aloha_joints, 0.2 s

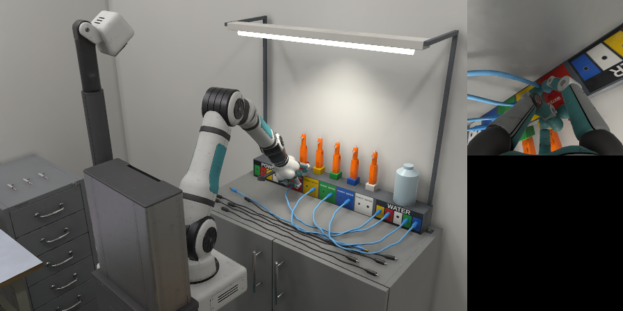R joints -18 28 102 -29 17 40, 711 175 49, 57 4 -82, 82 5 57, 39, tips 0 28 100, 8 -8 143, 16 22 108, -16 22 108, -8 -9 143. Torso joints 528. Base. Camera -586 -856 875, 63 67 -39, 72 -70 -3
[-0.315, 0.495, 1.786, -0.500, 0.301, 0.692, 0.25, 0.000, 0.028, 0.100, 0.008, -0.008, 0.143, 0.016, 0.022, 0.108, -0.016, 0.022, 0.108, -0.008, -0.009, 0.143, 0.528, 0.000, 0.000, 0.000]

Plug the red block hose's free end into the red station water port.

[-0.309, 0.516, 1.748, -0.485, 0.301, 0.671, 0.25, 0.000, 0.028, 0.100, -0.012, 0.003, 0.127, 0.016, 0.022, 0.109, -0.016, 0.022, 0.108, 0.012, 0.003, 0.127, 0.528, 0.000, 0.000, 0.000]
